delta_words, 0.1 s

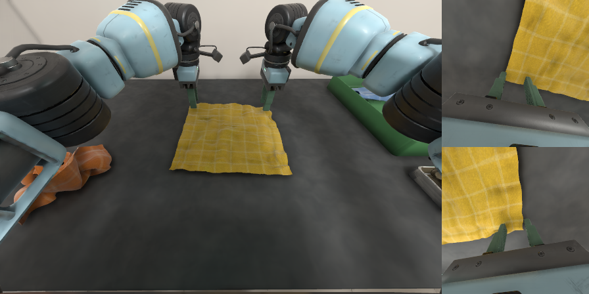R 150 276 442, 0 100 0, 0 0 100, 38. L -93 276 456, 0 100 1, 1 1 -100, 38. Base. Head 0 49. Camera 311, 0 75 66, 100 0 0

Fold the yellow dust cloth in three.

R down 6 near 3 close 3 L left 1 down 6 near 1 close 3 B500500500 E500499
